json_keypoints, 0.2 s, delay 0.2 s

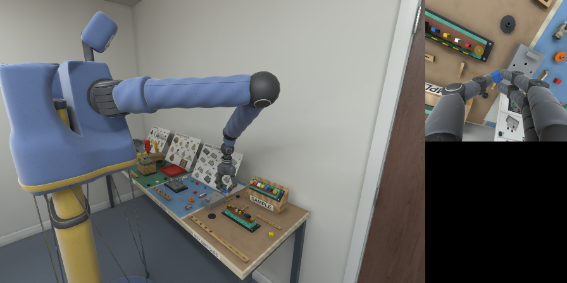R 604 -337 122, 4 8 -100, -37 93 6, 11, tips 0 -18 176, 15 18 178, -15 13 176. Base. Camera -179 -1102 720, 64 72 -26, 75 -67 -1
{"arm": {"points": [598.5, -346.4, 241.9, 609.5, -351.1, 121.5, 598.3, -322.7, 123.3], "thumb": [0.0, -17.9, 176.0], "index": [15.2, 17.8, 178.1], "middle": [-15.2, 12.6, 176.3]}, "base": [0.0, 0.0, 0.000]}

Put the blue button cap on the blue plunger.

{"arm": {"points": [585.2, -448.5, 241.5, 593.5, -445.5, 121.4, 580.7, -430.2, 122.5], "thumb": [0.0, -13.9, 174.3], "index": [15.2, 10.5, 175.7], "middle": [-15.2, 13.2, 176.6]}}
